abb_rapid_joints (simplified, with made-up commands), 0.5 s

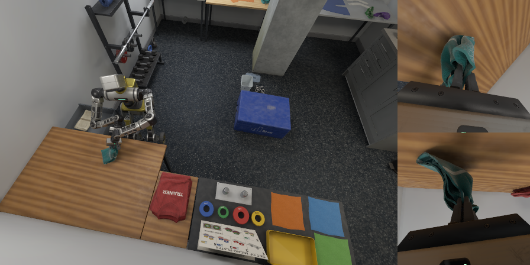R joints 42 16 -70 126 -16 -113 -126, 432 -51 957, 86 -14 -49, 2 97 -25, 3. L joints 98 20 -101 88 -81 49 -91, 505 -54 976, 20 -50 -84, 31 -78 54, 7. Torso joints 398. Base. Camera 1093 687 2361, -49 1 -87, -3 100 2
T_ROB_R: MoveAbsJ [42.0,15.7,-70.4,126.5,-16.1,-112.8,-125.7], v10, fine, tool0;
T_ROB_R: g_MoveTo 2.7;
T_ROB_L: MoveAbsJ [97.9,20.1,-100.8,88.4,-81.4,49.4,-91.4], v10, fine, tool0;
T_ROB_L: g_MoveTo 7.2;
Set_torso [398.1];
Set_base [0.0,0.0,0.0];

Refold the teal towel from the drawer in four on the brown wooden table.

T_ROB_R: MoveAbsJ [41.5,13.6,-72.3,124.3,-17.4,-113.2,-124.8], v40, fine, tool0;
T_ROB_R: g_MoveTo 0.1;
T_ROB_L: MoveAbsJ [97.2,22.9,-101.7,91.6,-82.9,48.1,-91.1], v40, fine, tool0;
T_ROB_L: g_MoveTo 5.1;
Set_base [-0.2,0.0,0.0];
